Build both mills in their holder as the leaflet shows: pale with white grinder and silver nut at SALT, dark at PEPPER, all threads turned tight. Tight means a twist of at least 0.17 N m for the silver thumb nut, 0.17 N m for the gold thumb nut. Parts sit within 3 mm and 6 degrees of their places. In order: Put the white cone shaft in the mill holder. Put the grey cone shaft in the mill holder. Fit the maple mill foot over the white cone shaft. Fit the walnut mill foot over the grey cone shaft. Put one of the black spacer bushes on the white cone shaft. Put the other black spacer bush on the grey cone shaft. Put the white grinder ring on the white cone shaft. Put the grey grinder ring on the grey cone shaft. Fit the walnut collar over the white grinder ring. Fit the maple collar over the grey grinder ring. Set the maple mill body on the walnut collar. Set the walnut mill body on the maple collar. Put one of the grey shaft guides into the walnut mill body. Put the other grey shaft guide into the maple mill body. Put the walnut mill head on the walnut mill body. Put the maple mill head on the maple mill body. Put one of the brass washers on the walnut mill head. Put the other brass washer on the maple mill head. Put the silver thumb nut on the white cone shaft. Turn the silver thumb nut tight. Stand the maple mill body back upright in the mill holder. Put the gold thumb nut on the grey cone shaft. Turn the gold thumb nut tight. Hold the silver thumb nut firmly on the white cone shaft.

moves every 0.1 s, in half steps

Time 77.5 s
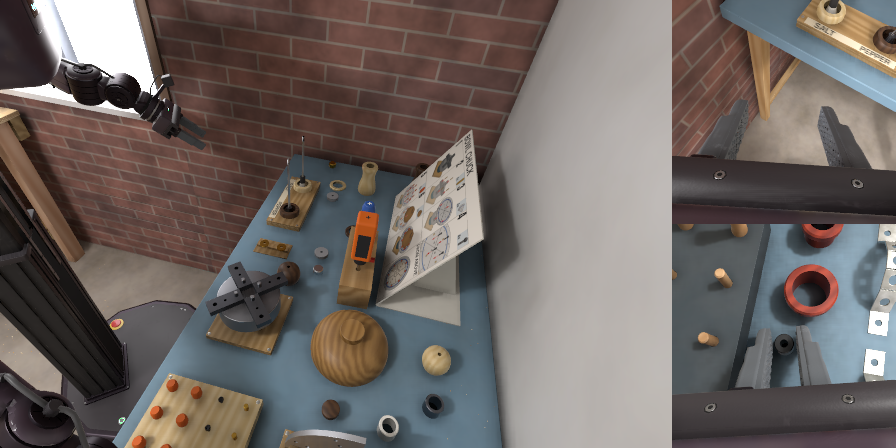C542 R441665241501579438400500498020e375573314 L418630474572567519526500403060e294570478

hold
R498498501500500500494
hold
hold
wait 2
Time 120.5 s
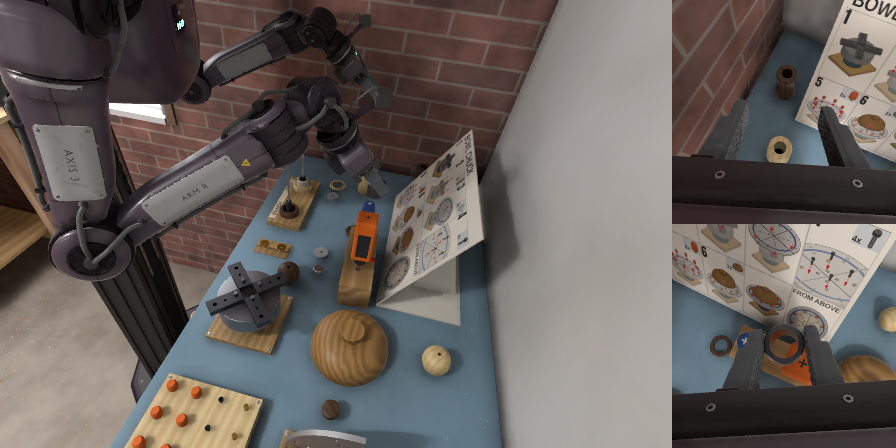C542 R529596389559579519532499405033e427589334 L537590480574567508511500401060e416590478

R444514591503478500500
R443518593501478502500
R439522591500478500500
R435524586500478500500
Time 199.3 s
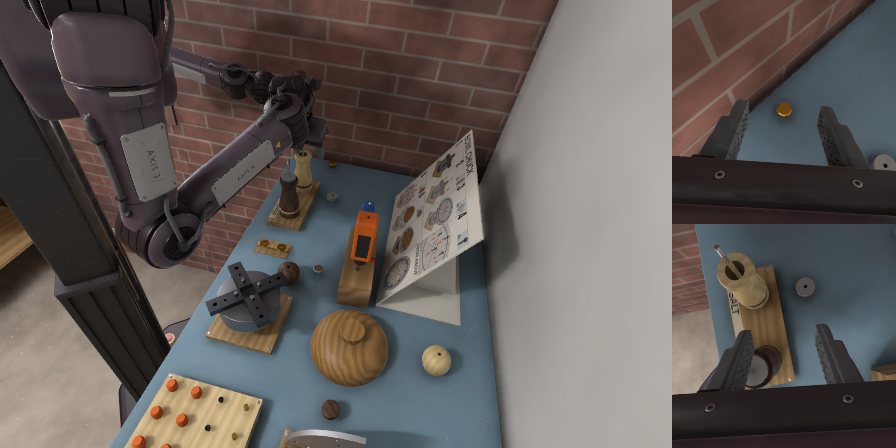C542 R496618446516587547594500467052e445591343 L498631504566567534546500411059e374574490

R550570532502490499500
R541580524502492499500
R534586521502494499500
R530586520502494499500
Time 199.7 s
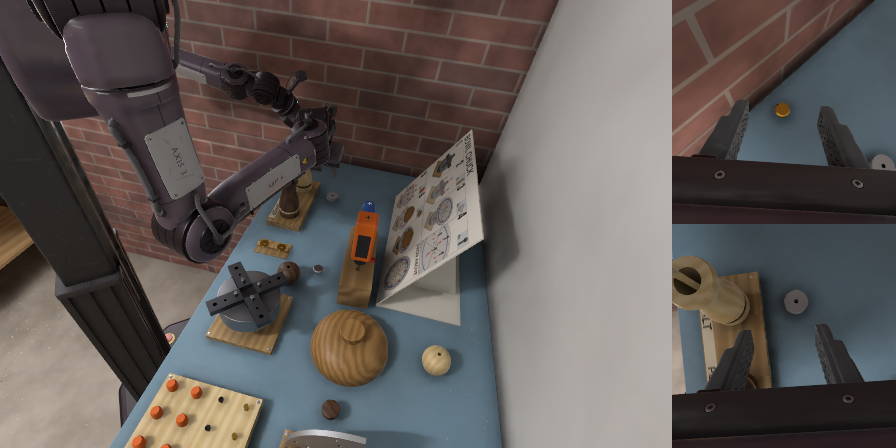C542 R505637452513587548596500473052e456591347 L498630503566567534546500411059e374574490

R529582518500494500500
R524564514500496500500
R519542508500498497500
R508520501
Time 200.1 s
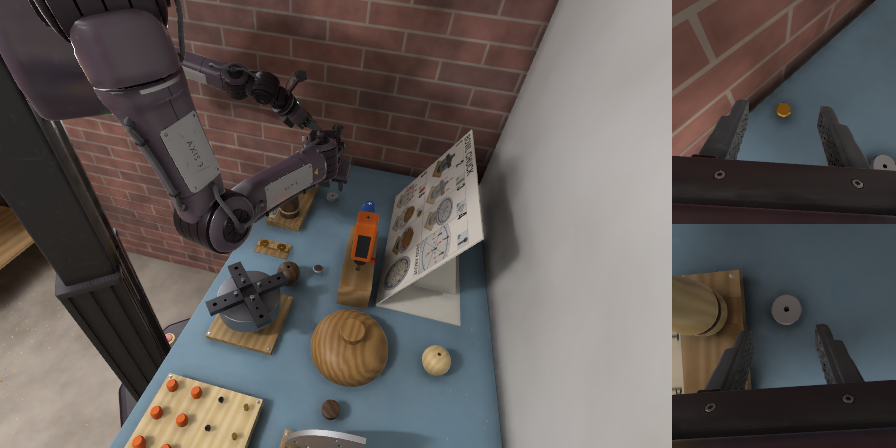C542 R509650456512587548597500476052e463590350 L498631503566567534546500411059e374573490

R502504496502500499500
hold
R500500497
hold
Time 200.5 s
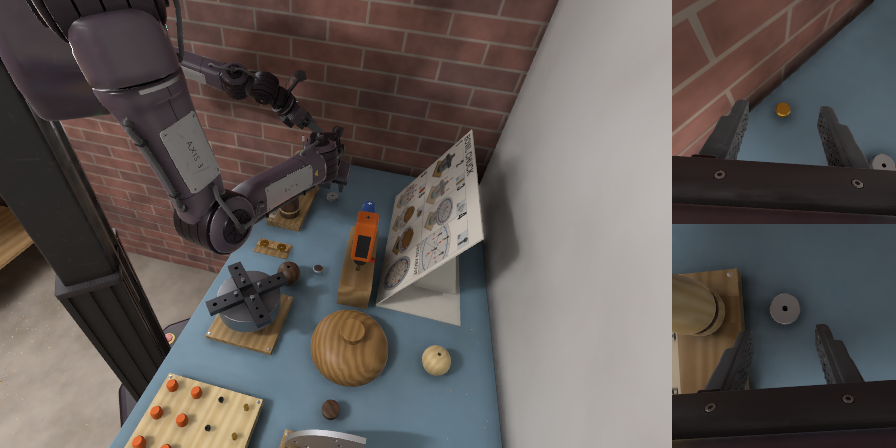C542 R509650455512587549597500476052e463590350 L498630503566567534546500411059e374573490

R500500500
R503512508
R506530518
R508544529
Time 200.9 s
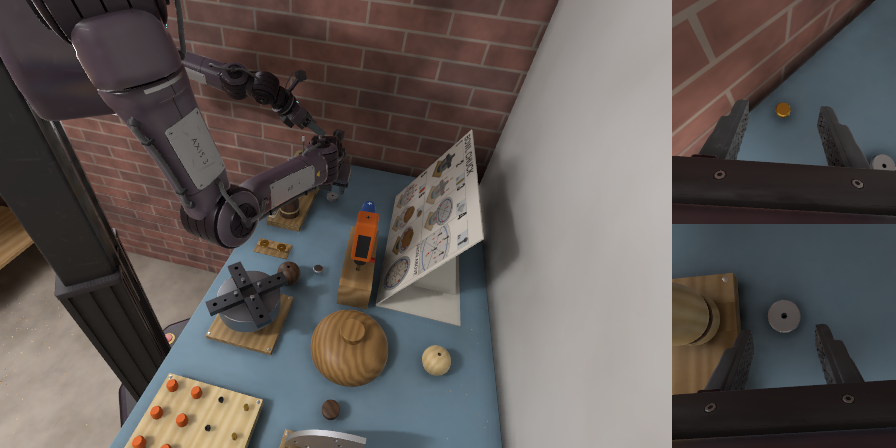C542 R510655459512587549597500477052e465589352 L498630503566567534546500411059e374573490

R509550534
R506542528
R505528516500500500494
R503516508
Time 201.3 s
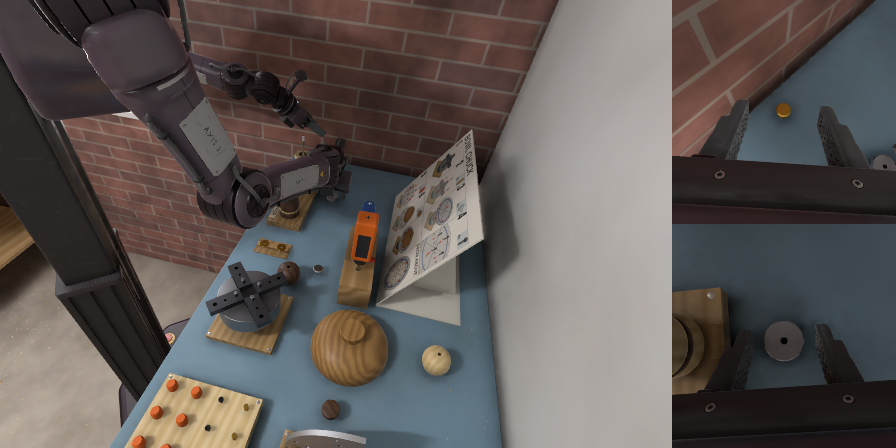C542 R512663465512587548597500476052e468587361 L498631503566567534546500411059e374573490

R502508503
R497504500
R499500498500500500494
hold
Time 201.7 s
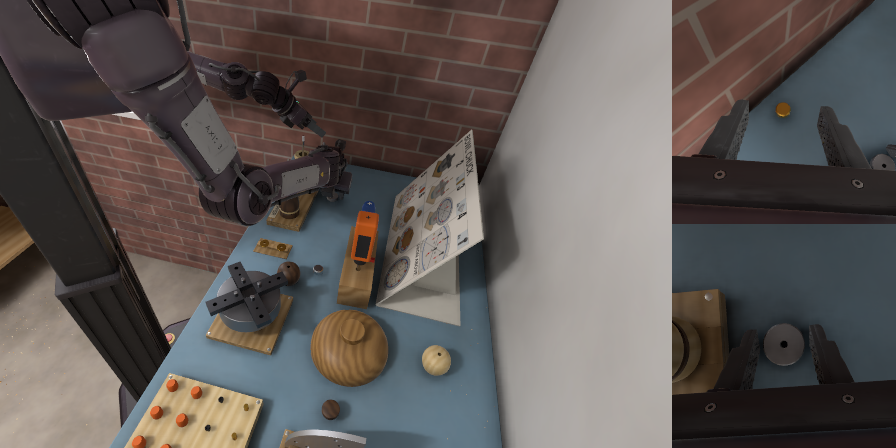C542 R512664465512587549597500477042e469587362 L498630503566567534546500411059e374573490

R500498497500500500494
hold
R499498496500500500494
hold
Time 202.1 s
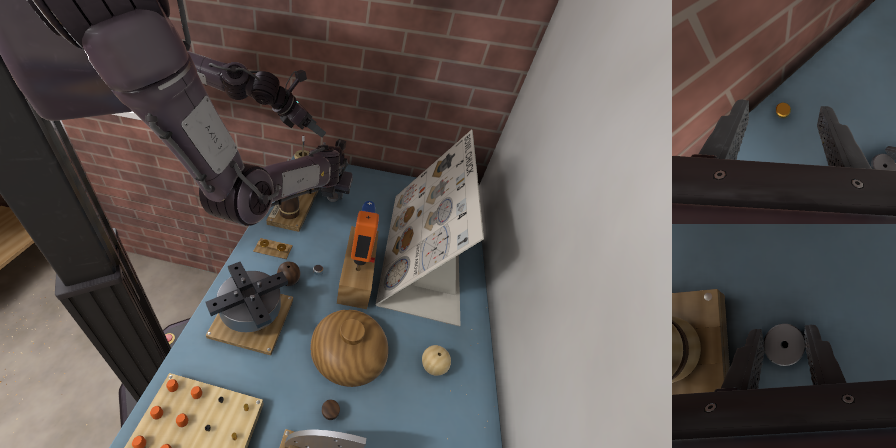C542 R512664465511587548597500477034e469587362 L498630503566567534546500411059e374573490

R499498498
hold
R499496498502500499494 L496498498
R499480498 L483498501500498500500
R498462497 L462498504500494500500e476484511
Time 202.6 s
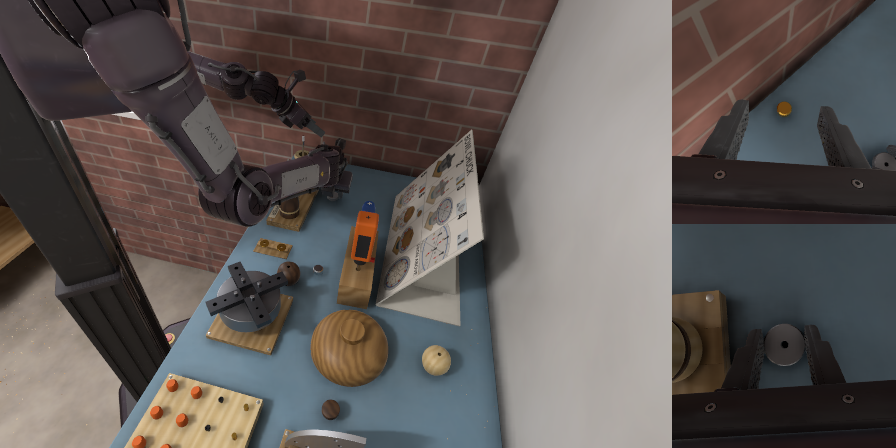C542 R512663466512586549597500477034e469587362 L497630504566567534546500411059e372573490

R490440497500504500500 L435498510500490500500
R483424501500506500500 L411498516500486500500
R478412504500506500500 L402498518500486500500
R476406506500508500500 L402500518500486500500
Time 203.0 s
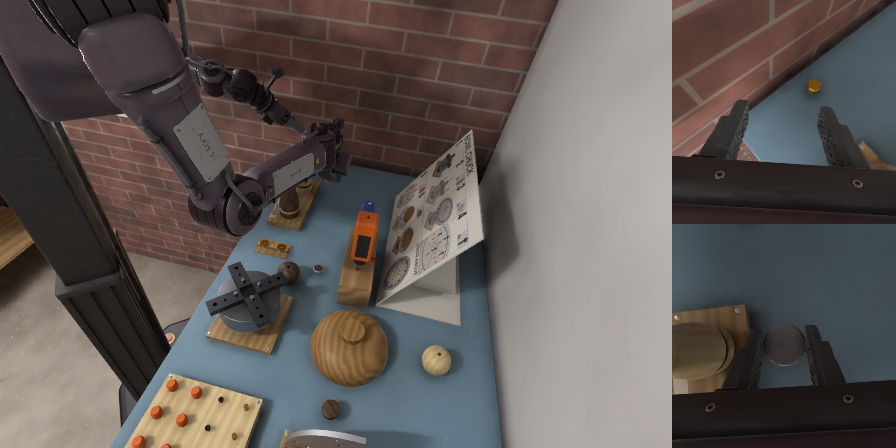C542 R510650466513586548596500474034e465589358 L482630507563567539553500415059e360563493

R475404507500508500500 L404500516500484500500
R476404506500508500500 L409500517501484502500
R474404505498508501500 L430498514503488500500e477450516
R471406508498510501500 L453498508502492499500
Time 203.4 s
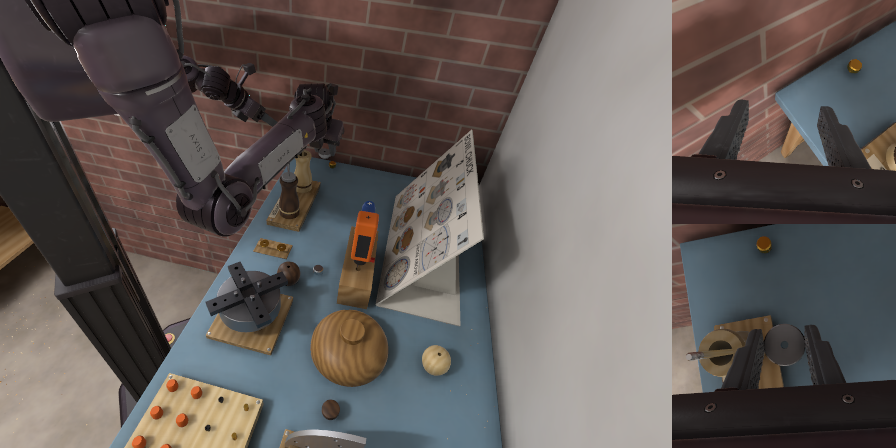C542 R503625468517587547594500467034e461589360 L460630511558567546563500422059e351550497

R454422513500514500500 L476500501
R439440517502520499500
R444466513500518500500
R459488509500512500500
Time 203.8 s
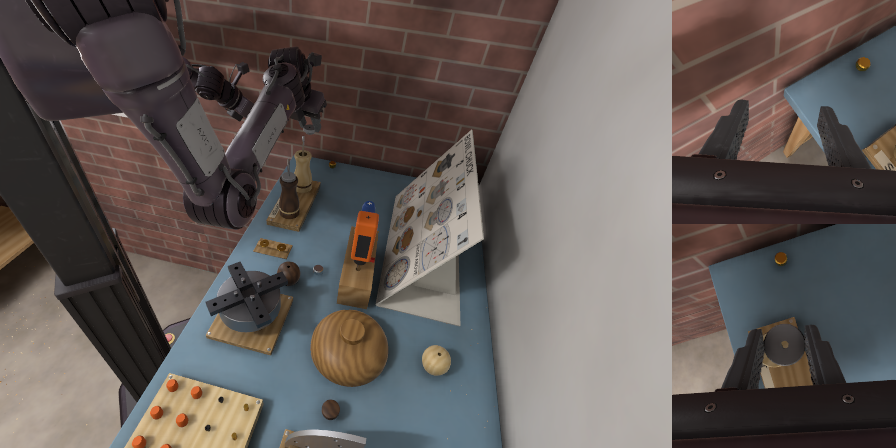C542 R492612471523587544589500455034e464588361 L457630512557567547564500423059e350548497

R478498504501508502500
L499498498
hold
R498498497
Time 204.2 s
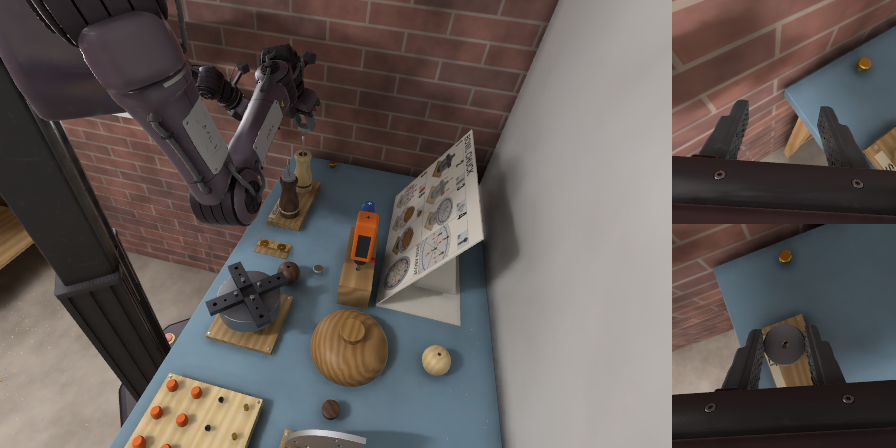C542 R490612472524587544588500452034e465588361 L457630512557567547564500423059e350548497

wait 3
L498500497
hold
L498498497
hold
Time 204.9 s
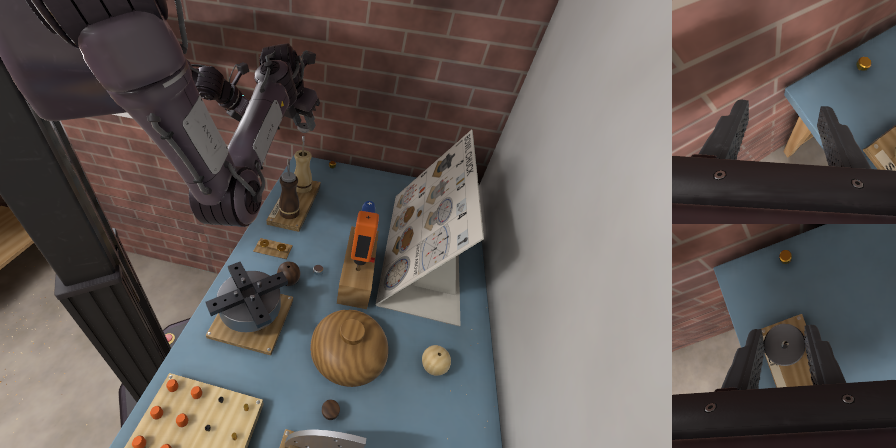C542 R490612472524587544588500452034e465588361 L456630512557567547564500423059e350548497

hold
R498508497
R496516495499500498500
R496514495
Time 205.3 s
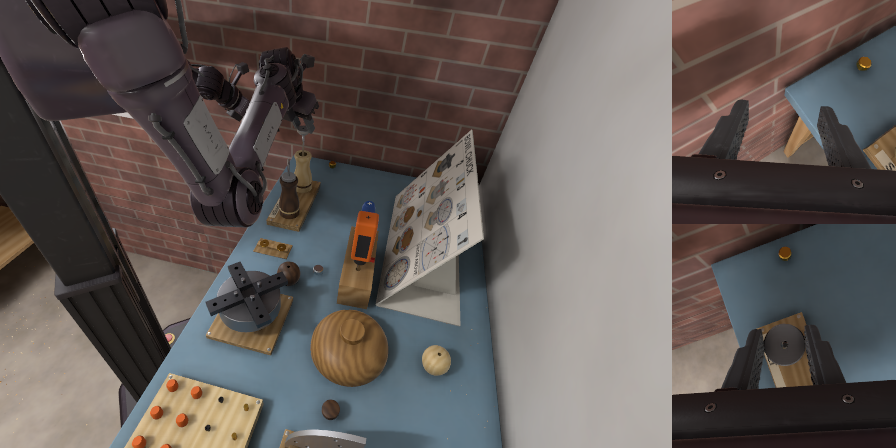C542 R489614472524587543588499452034e466588361 L456630512557567547564500423059e350548497

R499506498
R500504497
R499504496
R499504496
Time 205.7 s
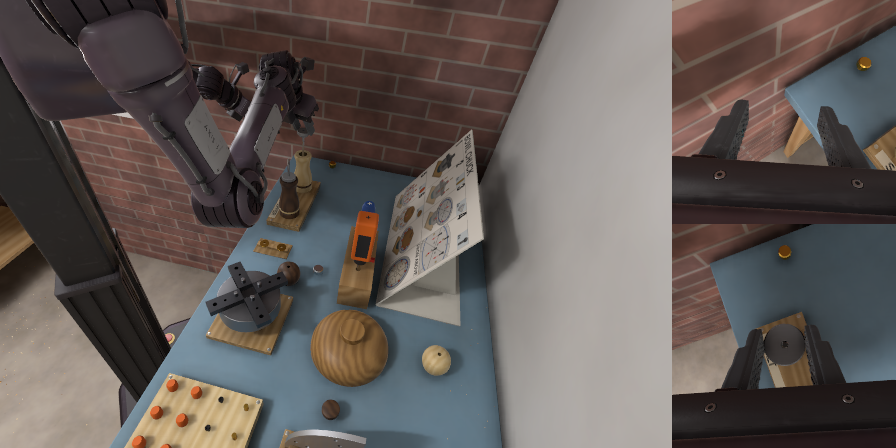C542 R489616472524587543588500452034e466588360 L456630512557567547564500423059e350548497

R498504497
hold
R500500497
hold
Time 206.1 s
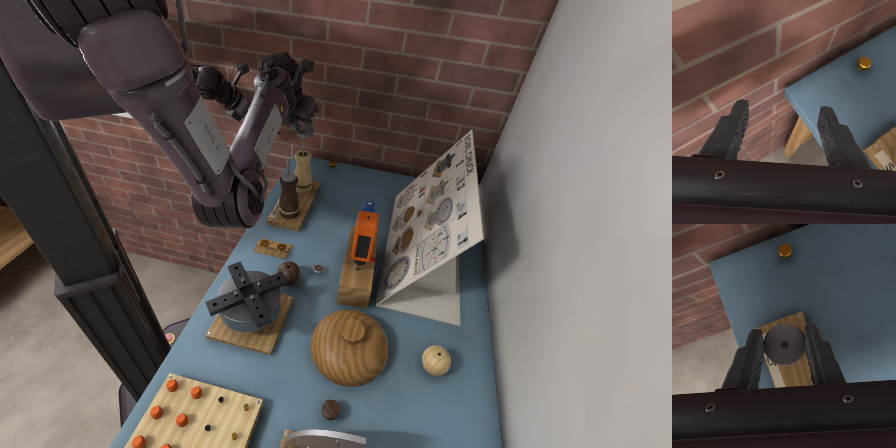C542 R489617472524587543588499452034e466588360 L456630512557567547564500423059e350548497

hold
R499512498
R499526498
R499538496
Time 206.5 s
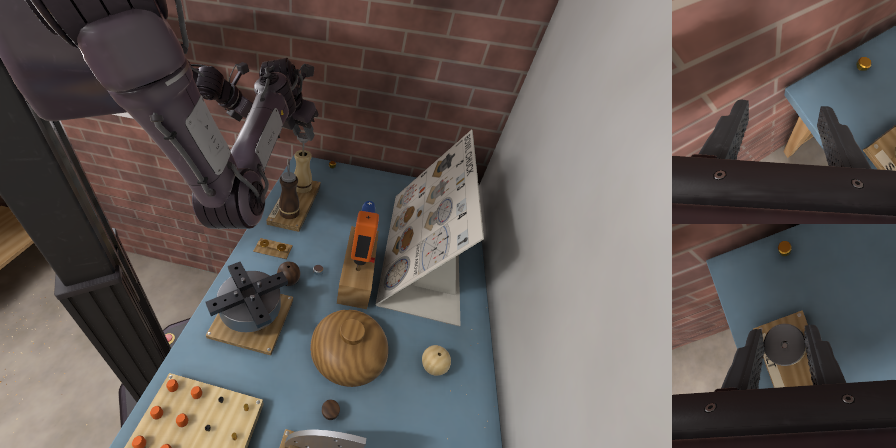C542 R489620472525586544588500452034e467588359 L456630512557567547564500423059e350548497

R499542496
R499556493
R500534500
R499524498
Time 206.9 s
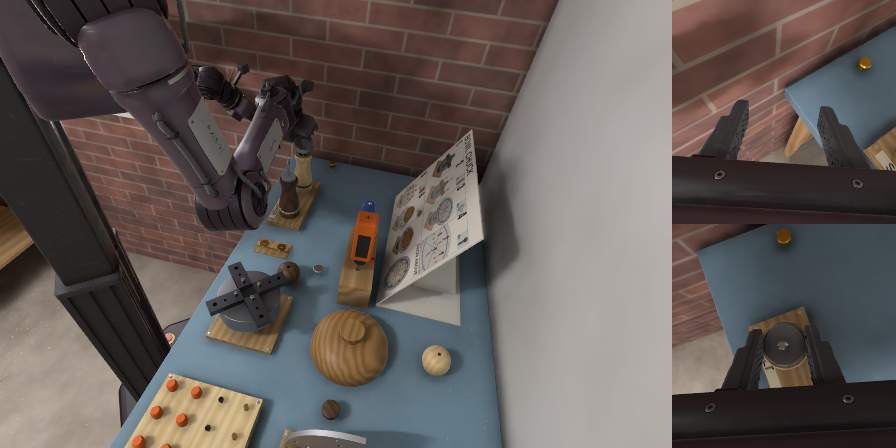C542 R489629472524587543588499452034e468588358 L457631512557567547564500423059e350548497

R498516497
R499512496
R499510496
hold
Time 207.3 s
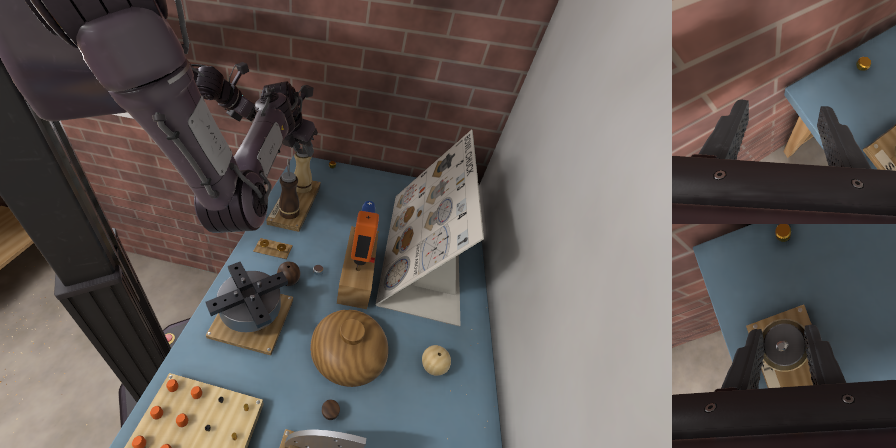C542 R489632472524587543588499452034e468588358 L456630512557567547564500423059e350548497

R499500498
R499500498
hold
R499500496500500500518
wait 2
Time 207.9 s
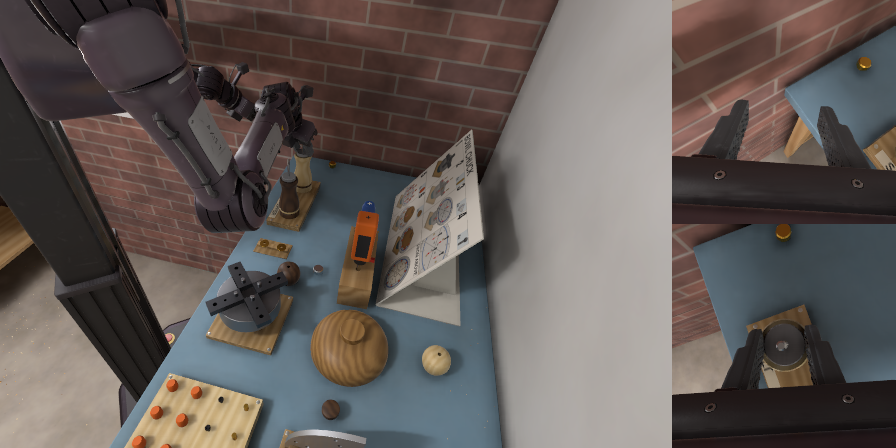C542 R489632472524587543588500452036e468588358 L456630512557567547564500423059e350548497

R499500498
hold
hold
R499498496
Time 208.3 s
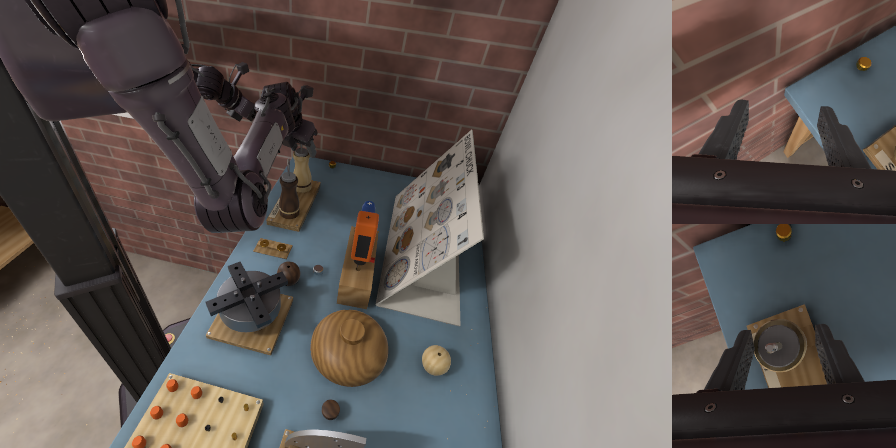C542 R489632472524587543588500452052e468588358 L456630512557567547564500423059e350548497

R493488485
R485474471
R477460454
R472456438500500500519
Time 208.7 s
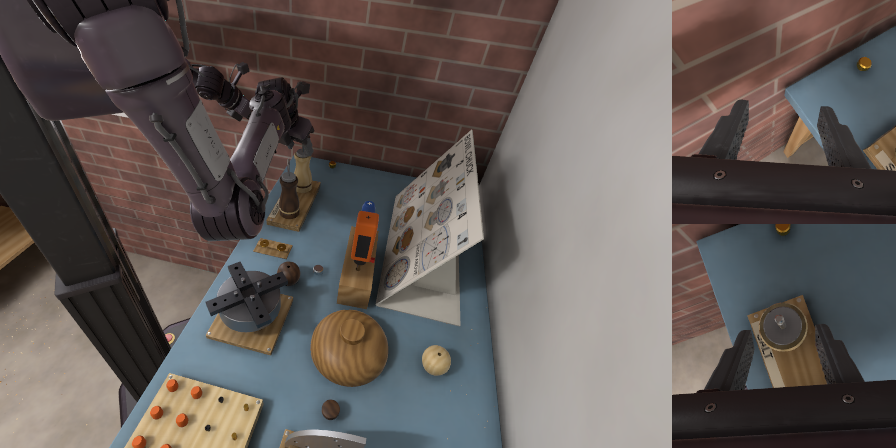C542 R486627466524587543588500452052e467589352 L457631512557567547564500423059e350548497

R479468420497500502500
R487488409492500503500
R496502400491500505500
R500510396489500506500
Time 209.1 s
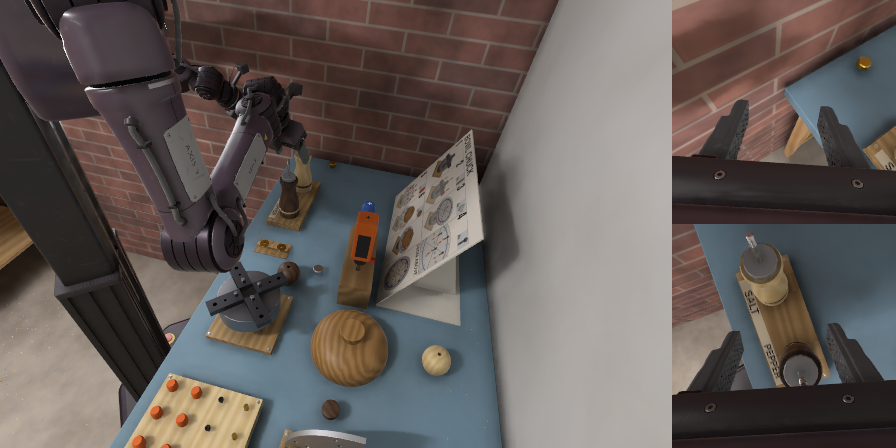C542 R483623447522589540588500452071e461589336 L456630512557567547564500423059e350548497

R502518395489500506500
R502524395489500506500
R500532396489500506500
R500536399489500506500
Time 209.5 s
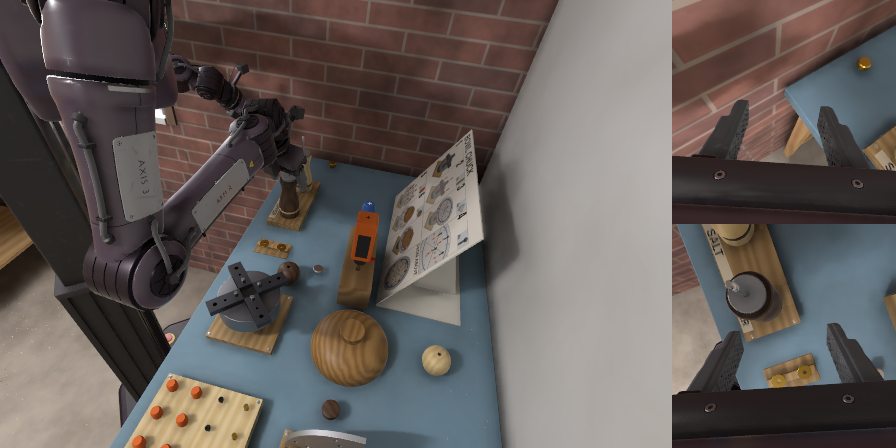C542 R483628424517593533588500452071e445587321 L456630512557567547564500423059e350548498

R501540400490500503500
R502544402490500503500
R504544404489500506500e442474471
R501544403489500506500e443474478
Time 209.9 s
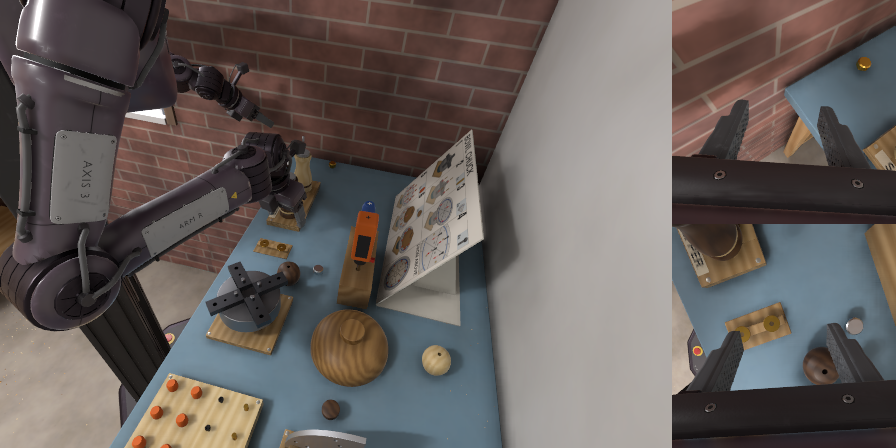C542 R484638403514596526588500452071e431580312 L457630512557567547564500423059e350548498

R502544405491500505500e451474480
R500540409491502505500e462476484
R500530429492502503500
R500520452495500504500
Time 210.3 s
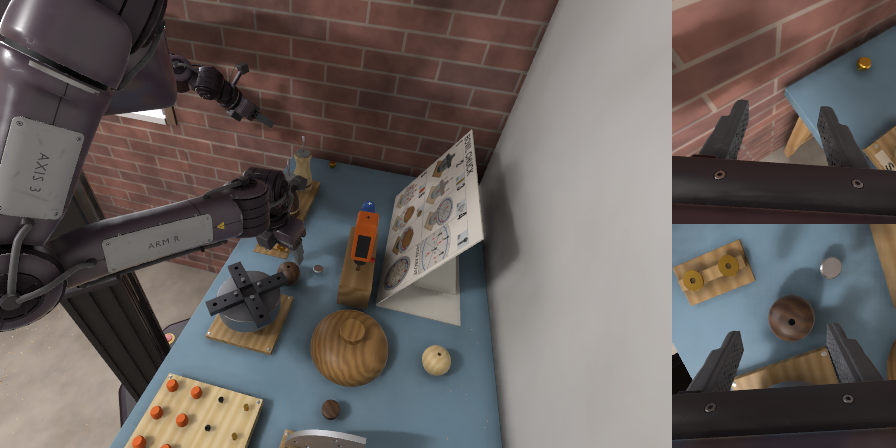C542 R484647384511597519588500452071e422575308 L456630512557567547564500423059e350548498

R500512474
hold
hold
R499498498
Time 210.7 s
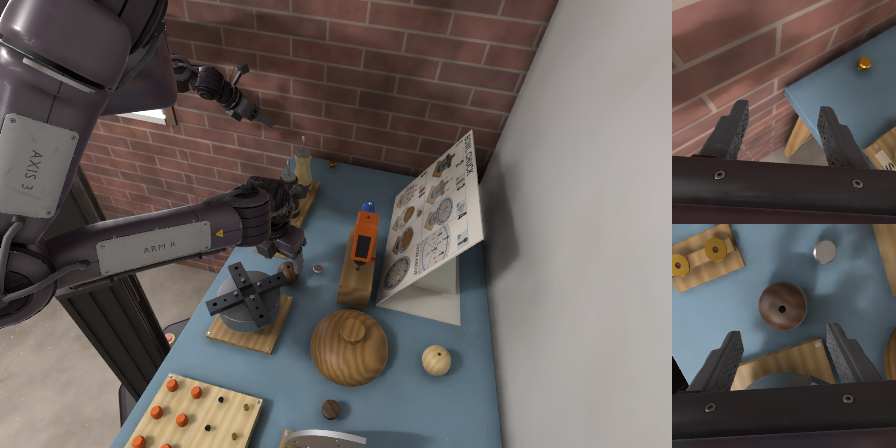C542 R484648381510598518588500452071e420575309 L457630512557567547564500423059e350548498

R499500498
R502516503
R505536509
R508552514
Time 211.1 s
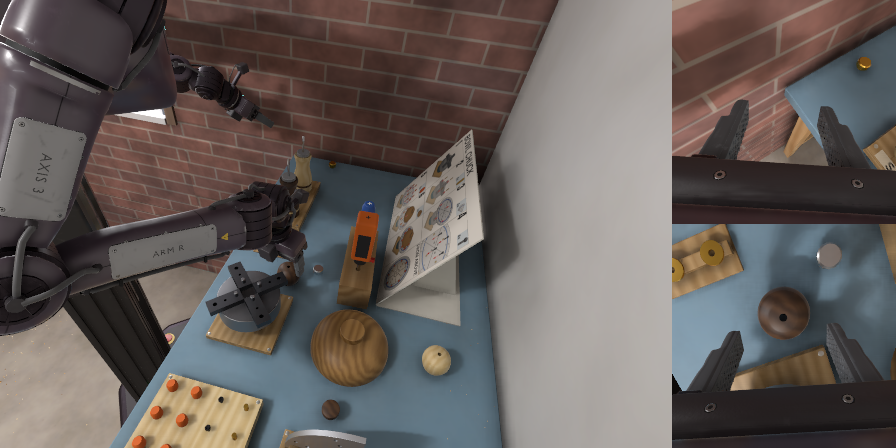C542 R485654383510598518588500452071e424576308 L456630512557567547564500423059e350548498

R509560515
R508550514
R505534509500500497494
R501520504
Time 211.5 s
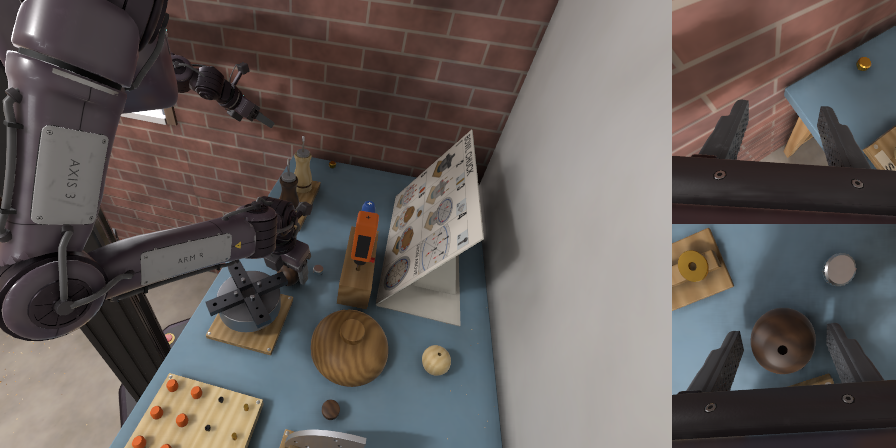C542 R487664386510598518588500452071e431578308 L457630512557567547564500423059e350548498

R500510500500500500500
R500504497
R499502498
R499500498500500500494
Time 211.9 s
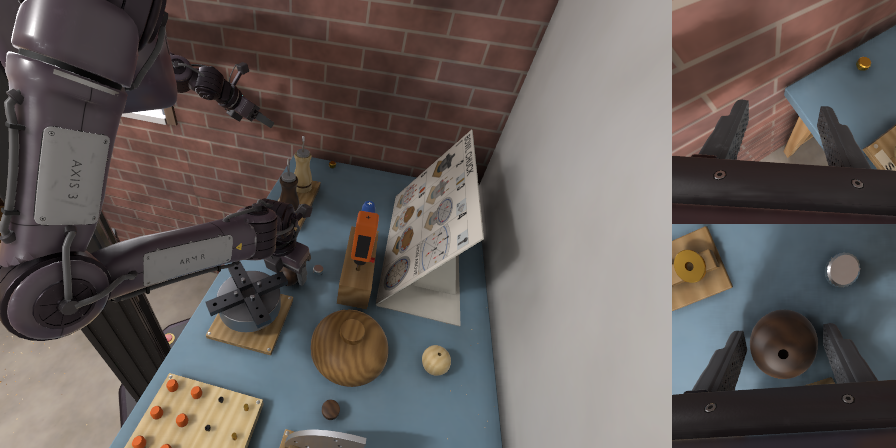C542 R487665386510598518588500452059e432579309 L457630512557567547564500423059e350548498

hold
R499498498500500500494
hold
R499500498500500500494
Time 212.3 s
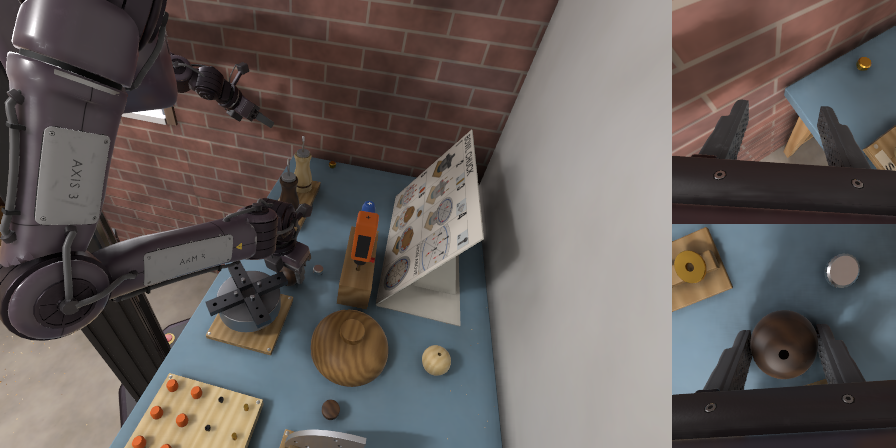C542 R487665386510598518588500452052e432579309 L456630512557567547564500423059e350548498

hold
R499500498502500499494
hold
hold
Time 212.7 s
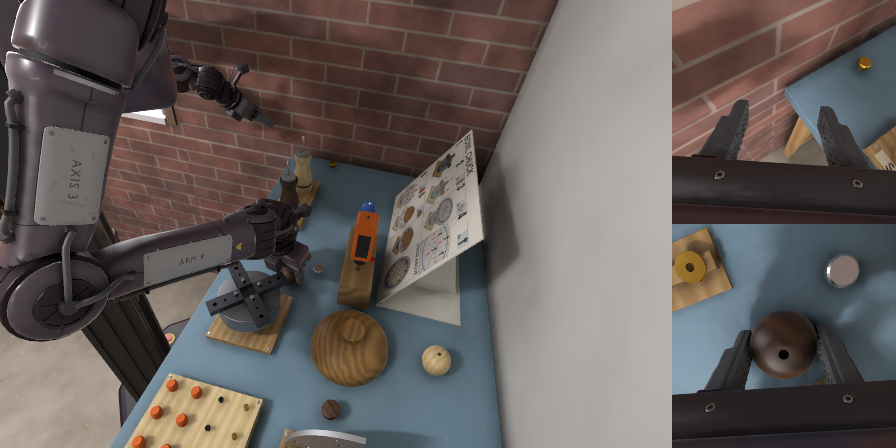C542 R487665386511598518588499452052e432579308 L457630512557567547564500423059e350548498

R499484498
R498464501
R498450520500504500500
R495440539500506500500
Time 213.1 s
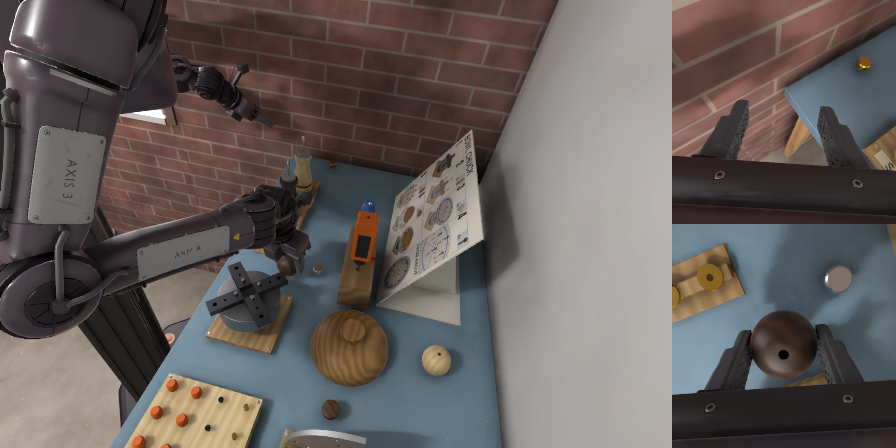C542 R486656389511598518587500451052e430579309 L457630511557567547564500423059e350548498

R494432555500508500500
R495430562500508500500
R493428566500508500500
R493428566500510500500
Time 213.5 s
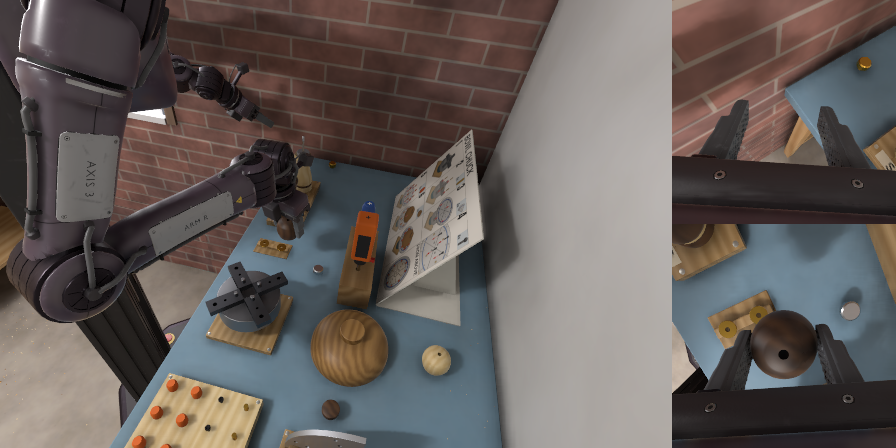C542 R485641404512598517584499445052e432583316 L456630512557567547564500423059e350548498

R492428565501510502500
R492428565501508502500
R492428565500508500500
R493430563500508500500
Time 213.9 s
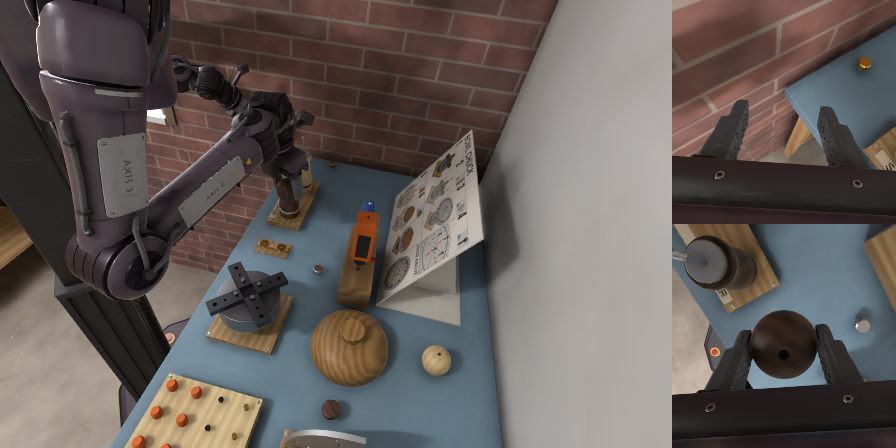C542 R484625419513598516579499439052e439588328 L456630512557567547564500423059e350548498

R495430565500510500500
R493432566500510500500
R493434569500510500500
R491440567503508500500
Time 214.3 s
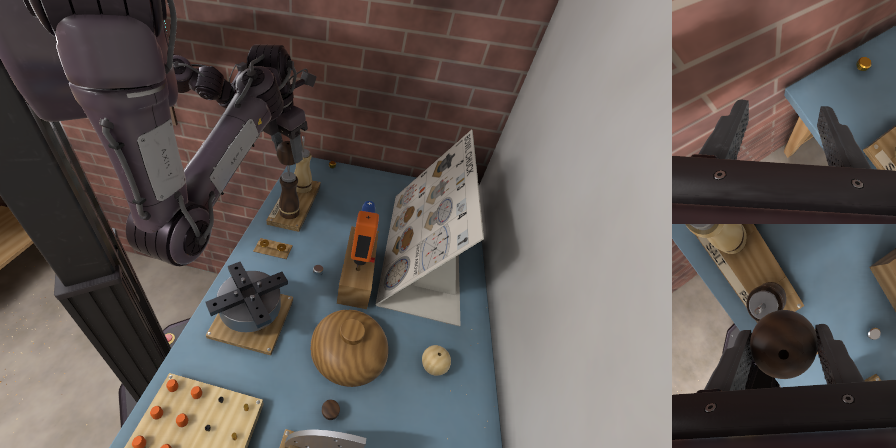C542 R482610434514598515574499433052e448591345 L457630512557567547564500423059e350548498

R494456551503506500500
R496472534500506500500
R497486515
R498494501
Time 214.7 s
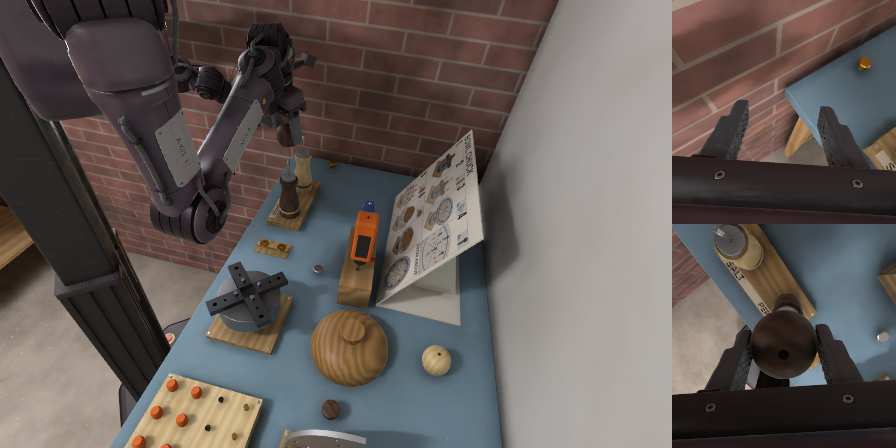C542 R482605441515598514572499431052e452591355 L456631512557567547564500423059e350548498

hold
hold
hold
hold
R499514498
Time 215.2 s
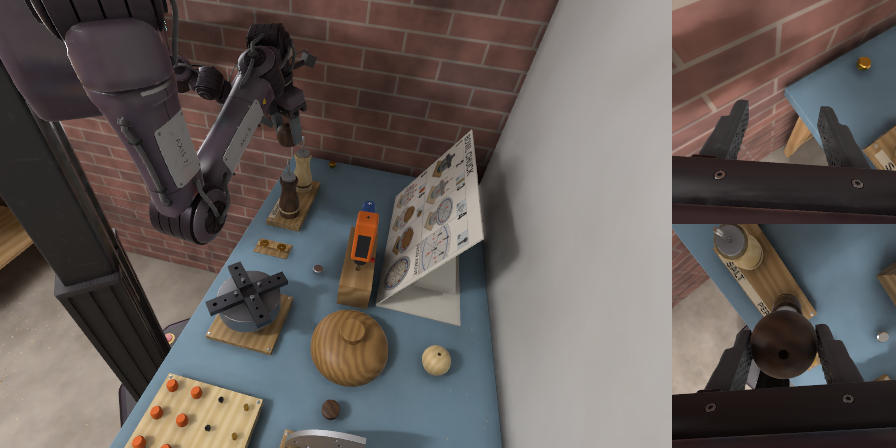C542 R482605441515598515572500431052e452591355 L456630512557567547564500423059e350548498

R499528496
R499534493
R498536494
R499536496
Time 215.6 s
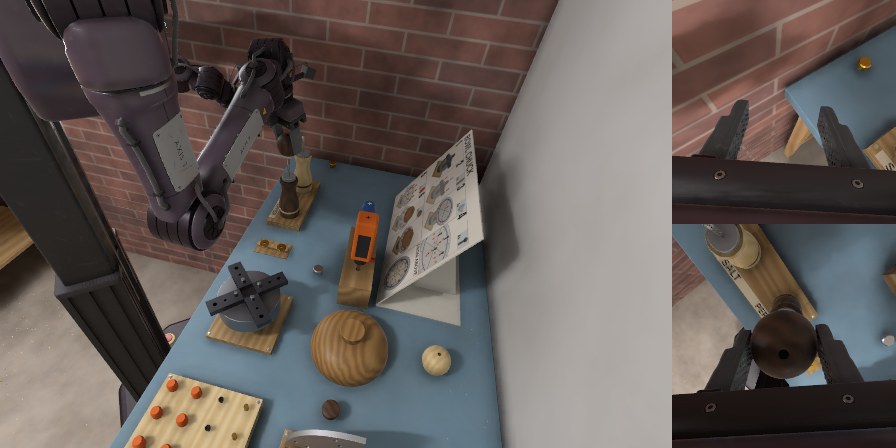C542 R482612441515598515572499431052e453591351 L456630512557567547564500423059e350548498

R499532496
R498520497
R499508498
R499504498
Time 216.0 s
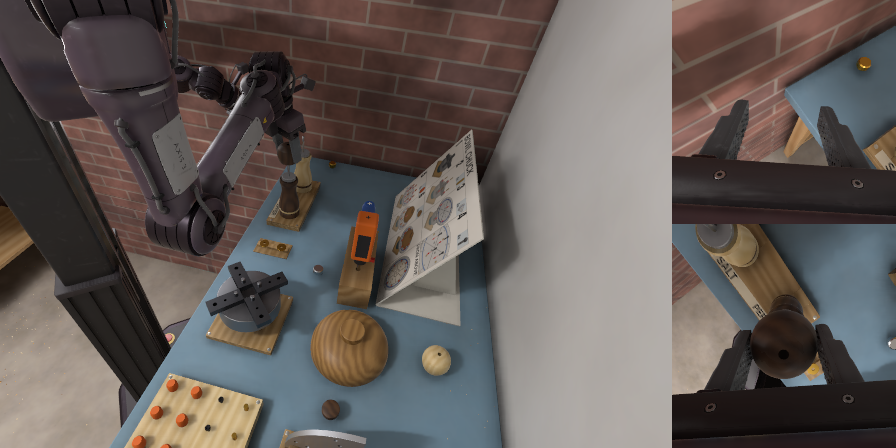C542 R482617441515598515572500431052e453591349 L457630512557567547564500423059e350548498

R500504497
R499504496
R499504496
hold
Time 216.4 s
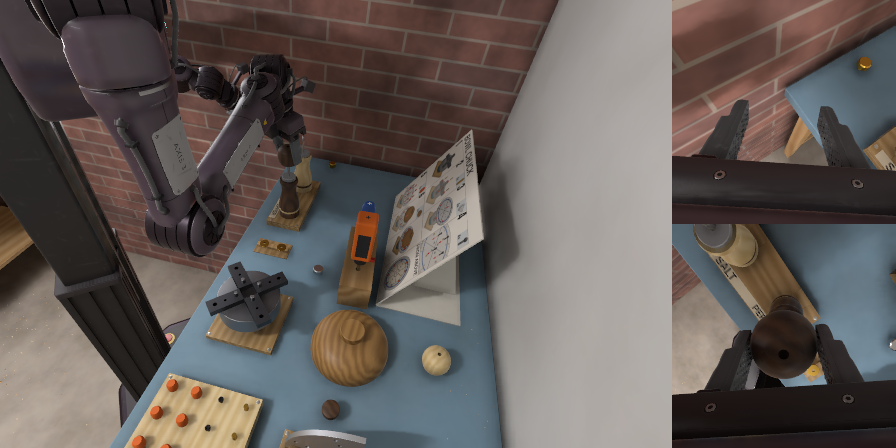C542 R482618441515598515572500431052e453591349 L456630512557567547564500423059e350548498

hold
R499498498
hold
R499500498
R498514497
R499528496
